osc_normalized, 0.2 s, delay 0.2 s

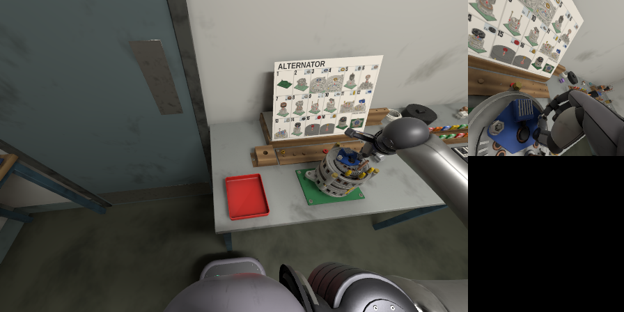R 398 -444 168, -4 4 -100, 68 -73 -6, 3, tips 15 27 90, 16 49 91, 6 37 55, -8 34 49. Base. Head -6 54. Camera 122 -10 612, 58 -6 -81, -10 -100 0

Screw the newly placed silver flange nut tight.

[-0.005, 0.002, -0.001, -0.007, 0.004, 0.692, 0.83, -0.002, -0.022, 0.006, 0.003, 0.019, 0.000, 0.000, 0.000, 0.000, 0.000, 0.000, 0.000, 0.000, 0.000, 0.000, 0.000, 0.000]
